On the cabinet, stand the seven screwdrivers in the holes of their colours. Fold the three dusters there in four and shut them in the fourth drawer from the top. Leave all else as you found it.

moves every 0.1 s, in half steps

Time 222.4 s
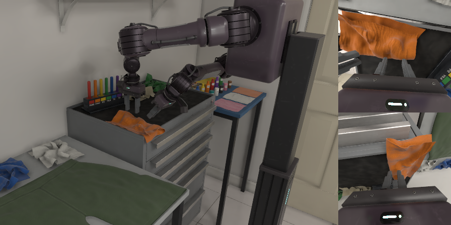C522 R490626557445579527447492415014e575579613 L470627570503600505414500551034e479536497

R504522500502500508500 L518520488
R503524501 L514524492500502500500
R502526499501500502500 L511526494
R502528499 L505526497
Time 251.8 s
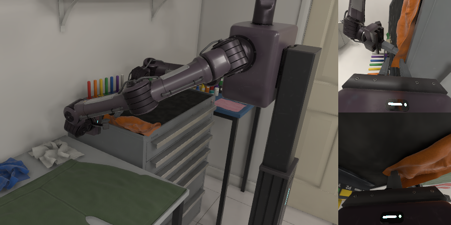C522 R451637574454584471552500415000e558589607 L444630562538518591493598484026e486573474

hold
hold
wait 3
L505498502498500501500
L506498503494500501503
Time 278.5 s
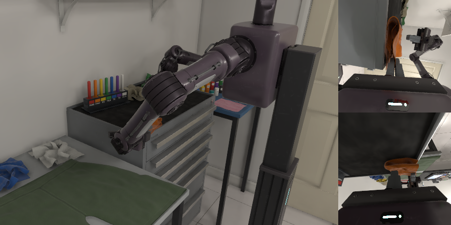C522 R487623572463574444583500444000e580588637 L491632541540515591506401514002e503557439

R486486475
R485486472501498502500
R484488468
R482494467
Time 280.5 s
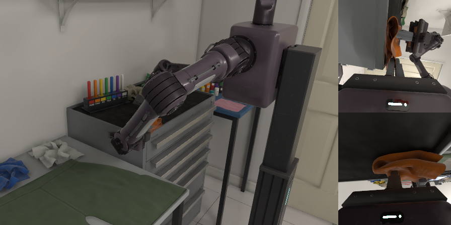C522 R476636553463574444583500445000e569591623 L491632541540515591506401514002e503557439

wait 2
L503496501
R503498501498500501500 L503494501499502503500
R506498499 L506494499
R510500497 L511496496
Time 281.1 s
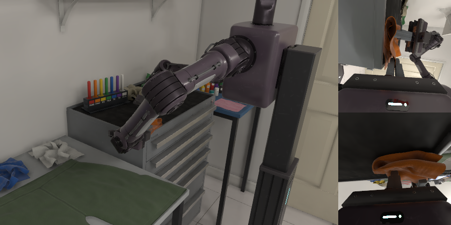C522 R476636552463574444584500445000e569591623 L491631541540516590507401514002e503556438

R513500495 L512498493500502500500
R514498492 L514498492
R514498492 L514498492
R515500494 L515498494500502500500
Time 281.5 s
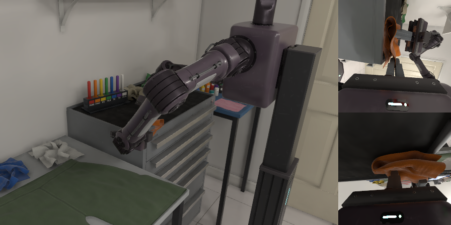C522 R478636551463574444584500445000e570592624 L493631539541516590507401514002e504555437

R515500494 L515498494
R513498495 L515498494501502502500
R513498495 L513498495501502502500
R511500496 L510498497500502500500
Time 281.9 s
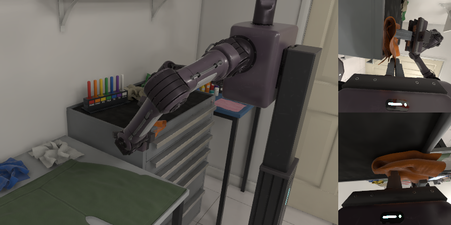C522 R481636550463574444583500445000e572593624 L496631538542516589507401514002e504555437

R510500497 L507498496500502500500
L505498497
hold
R504498498 L504500500
hold
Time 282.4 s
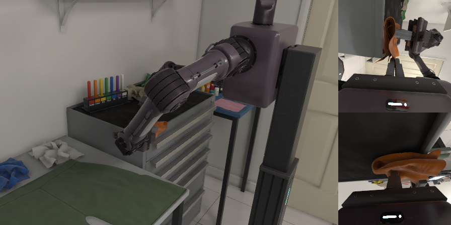C522 R482636549463574444583500445000e572594624 L497631537543516589507401514002e504554437

hold
hold
L507496496500500500513
R503500501499502498500 L511496491
L516498487500498500500
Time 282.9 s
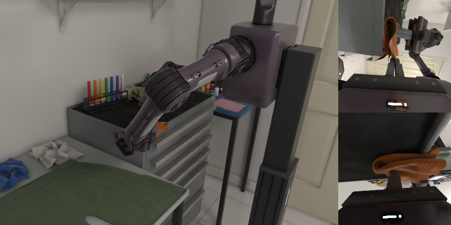C522 R482636549463574444583499445000e572594624 L498631536543516589507401514002e505554436

L520496482500498500514
L524496478500498500500
R504498503 L523498476500496500500
R505490504 L523498476
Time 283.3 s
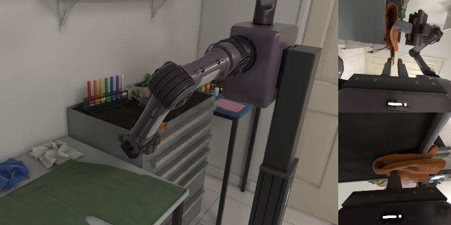C522 R482636549463574444583499444000e572594624 L502631531541516590507401514016e507550434

R507482505503500501510 L519498480500498500500
R508474507503500501506 L514496488
R509468509500500500507 L510496492500498500503
R510466510 L507496496
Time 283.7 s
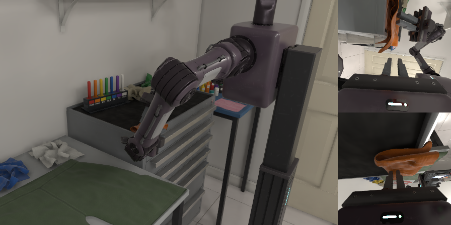C522 R483631550463575445583500444010e572592626 L504630528539516591506401514016e509548432

R510466510
R510466510500500500506 L504496498498498501500
R513468511500500500506
R519474514 L504496498
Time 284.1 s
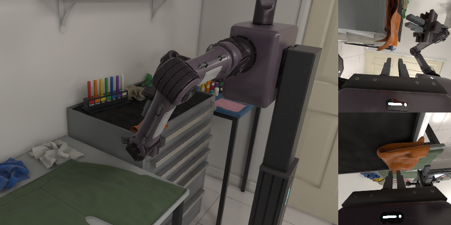C522 R484625553463575445583500444010e572590628 L505630528538516591506401515019e509546432

R521478521500500500503 L504496498
R522482524 L504496500500498500500
R523482521500500500504 L504496500
R523482521e513484527 L504496498498498501500
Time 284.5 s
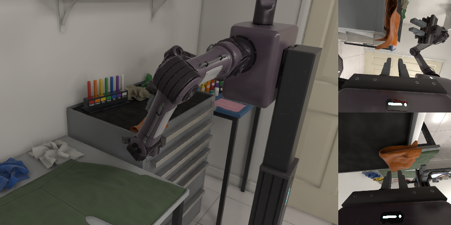C522 R489620558463575445583500444017e576590632 L505629527537516591506401515019e510546432

R523482521e512474534 L504496498
R521486521e512482525 L504498498
R518488515500498500503e510492515 L504498498
R513490511
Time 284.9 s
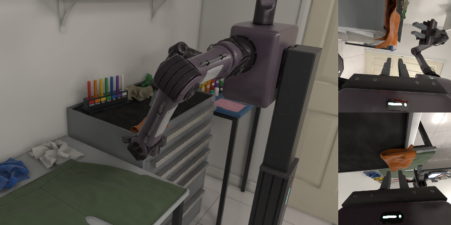C522 R493617562463575445583500444020e579586638 L505629527537517591506401516019e510545431

R511494508
R507496505
L503498501
hold
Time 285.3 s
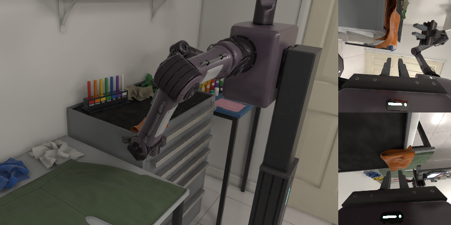C522 R494616563463575445583500444020e579586638 L505629527537517591506401516019e510545431

hold
B496500500
B485498501
B471497501
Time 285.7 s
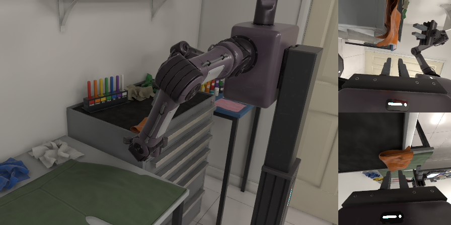C522 R495616562464575444583499444020e582586637 L506629526537517591506401516019e512545430

B458495502
B448495502
B444494503
B445494502
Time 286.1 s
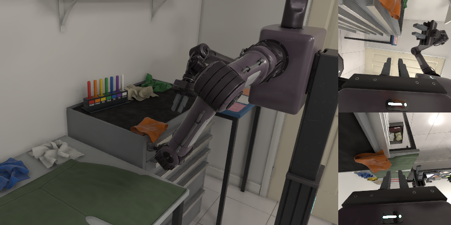C522 R516615550463575444584500445020e600586627 L528628514536517592507401516019e532544419

B452495502
B463496502
B476497501
hold
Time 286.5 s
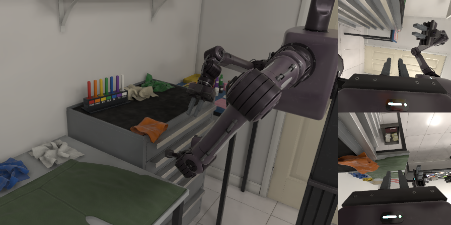C522 R532615542464575444584500445020e615585619 L543628506536517592506401516019e548545411

L497500504
hold
hold
hold
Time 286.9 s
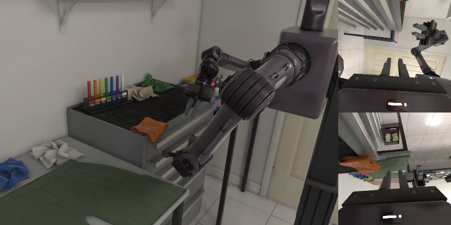C522 R530616543464575444584499445020e615585619 L541629507536517592506401516019e548545411

hold
hold
hold
hold
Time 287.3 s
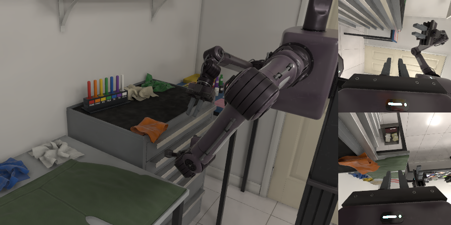C522 R531616542464575444584500445020e615586619 L543629506536517592506401516019e548545411

hold
R508504507505498504500 L500496504500496500500
R516512512509498509503 L498494508500492500504
R522520520517498514500 L493492513498486501500
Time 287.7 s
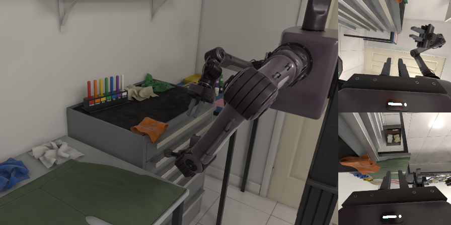C522 R533618544461576448584506446020e617586620 L541628507532517593505402516019e549544411

R523526526521496518504 L489492517498482501508
R525530529524494519500 L486490519500480500500
R527534533527494519504 L484490520499478498505
R528532535528494521500 L481490520497478499500
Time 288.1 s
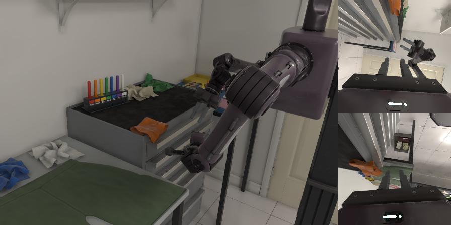C522 R537624550453578459584526452026e626587624 L538626511519518597503402518031e549544410

R530532534529494523500 L484488520498478501503
R530532534527494524500 L484490520498476501500
R530532534526494522504 L484490520500476500503
R530532534528494521500 L484488520500478500500
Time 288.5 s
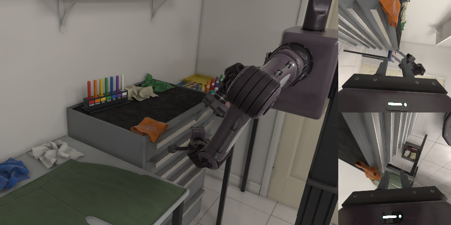C522 R544632558440576475579551466030e640588628 L533624516499519598499402519037e549543410

R529532532529494523500 L481490520497478499504
R529532532527496524500 L481490520497476499500
R528532535527496524503 L484488520500476500504
R528534537527496524500 L484488520500476500500
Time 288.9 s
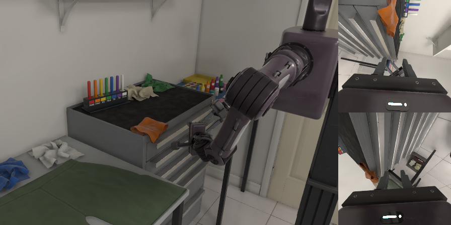C522 R550640566428569488570570482033e656586630 L528622521482520596495402519045e549545411

R527540540527500524503 L482488521498476501504
R523550546527506524500 L479488523498474501500
R520560553525510525503 L479488523497472499504
R518570557521516525500 L479488521497472499500
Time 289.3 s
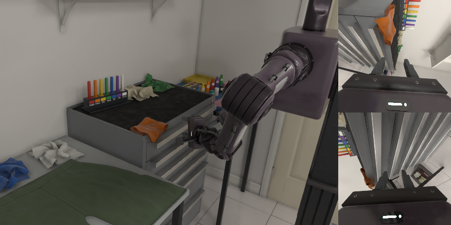C522 R555653576417556504556583494039e663588627 L523619526463522590490402520053e547548412

R513576557516522525500 L479488521498474501503
R510578556513526523500e486552455 L481488520498476501500
R508578555509528520504 L482488517500476500503
R505580554506528519500 L482488517500476500500
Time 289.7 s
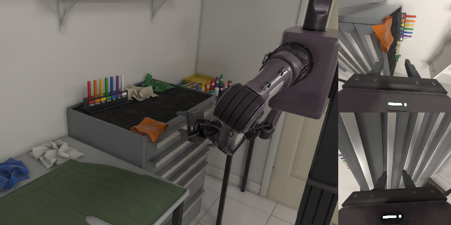C522 R557671589412541525540591492043e662599618 L518617530446523581487403518059e545555415

R507582553506528519503 L484490516498476501504
R507582553506530519500 L485488518498478501500
R506580552503528519500 L486488517499478498500
R507570546504526516500 L487490514500480500500
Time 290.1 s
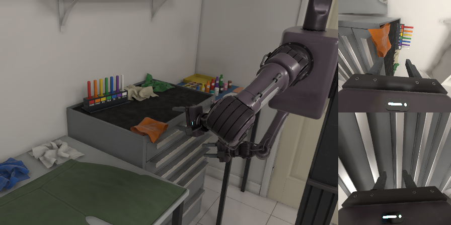C522 R559689601414527544525596489046e656612599 L514615533433524571483403517063e542564420

R508558539502522512500 L490492510498484501503
R507544528500516509500 L492494507498488501500
R504530520501512506503 L497496506500492500500
R504516511
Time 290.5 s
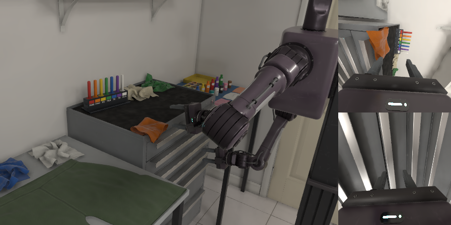C522 R560698606418520554517598488046e647618581 L512614535428524565482403516066e540571424

L503498501500498500500
hold
hold
hold
hold
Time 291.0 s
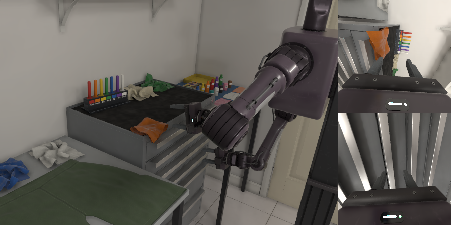C522 R560698606418521554517598488049e646618580 L512614535427524564482403516066e540571424

hold
hold
R503502501e500506500 L503502501
R503516501e500518500 L503514501e493514504
R502532499e497534499 L503530501e493530504
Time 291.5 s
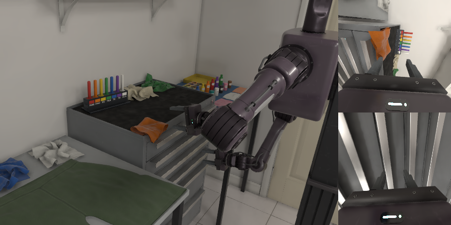C522 R560700606418521554517598488049e646619580 L512616535427524564482403516066e540573425

R500544500e492542490 L503544501e499542503
R500548500e486542483 L503550501e501546502
R502544499e491540489 L503544501e499542503
R503540501e496540497 L504538500e498538501
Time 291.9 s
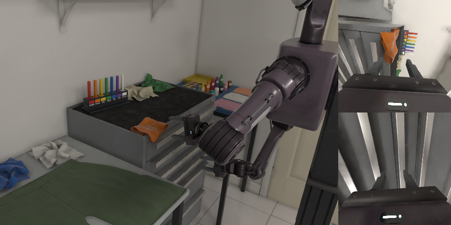C522 R560710606418521554517598488049e644629577 L512626535427524564482403516066e540582425

R503538501e500540500 L504536500e500538500
R502530499e508538514 L503530501e499536498
R503516501e515528524 L503516501e499524498
Re508512514
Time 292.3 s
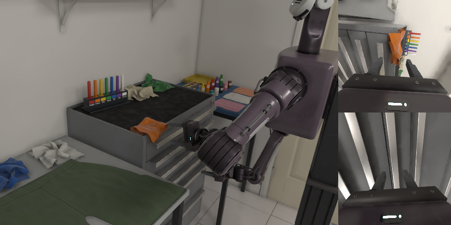C522 R560717606418521554517598488049e646636580 L512633535427524564482403516066e540590425

hold
hold
hold
R495502503
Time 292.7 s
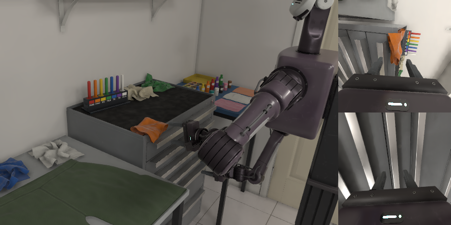C522 R560717606418521554517598488049e646636580 L512633535427524564482403516066e540590425

R489504509
R480504513
R474506519500500500497
R467506523
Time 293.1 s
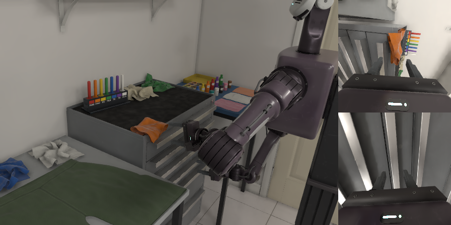C522 R554718610418521554517598489049e641636577 L512633535427524564482403516066e540590425

R465506524
R474508519
R482510510e471494480
R486504512e480490488
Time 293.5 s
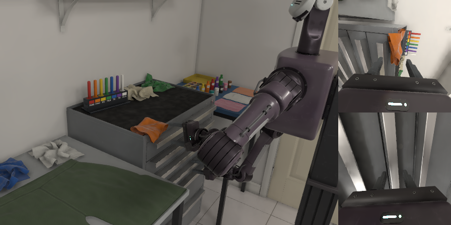C522 R549720613419522554518598488046e631635571 L512633535427524564482403516066e540590425

R488498511
R493500508
hold
hold
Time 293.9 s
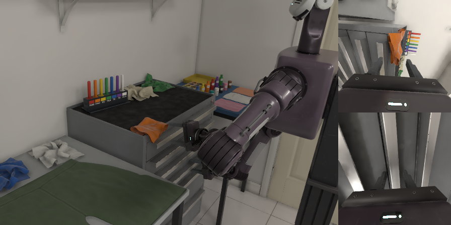C522 R546720614418521554517598488046e628634570 L512633535427524564482403516066e540590425

R504498503500502500460
R504498503500500500460
R503498501500500500460
R503498501
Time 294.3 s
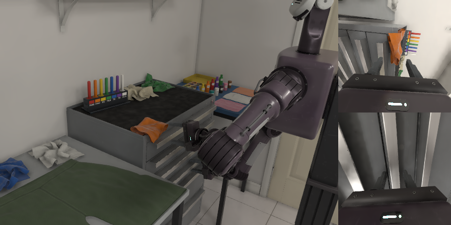C522 R547720615419521554517598489046e628634570 L512633535427524564482403516066e540590425

hold
R503498501500500500465
R503500501
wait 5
R504500500
